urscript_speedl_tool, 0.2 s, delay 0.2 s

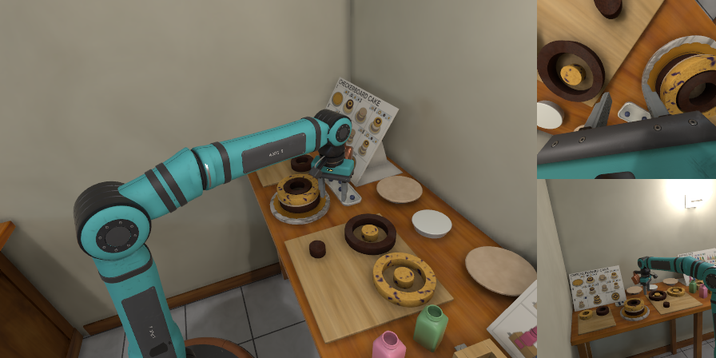R 105 591 733, -1 100 1, -89 -1 46, 54. Base. Camera 702, -9 56 82, 99 16 0

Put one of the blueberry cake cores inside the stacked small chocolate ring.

speedl(in_tool([0.056, -0.171, 0.074, 0.00, 0.00, 0.00]), a=5)
rq_move(129)
set_base([0.000, 0.000, 0.00])
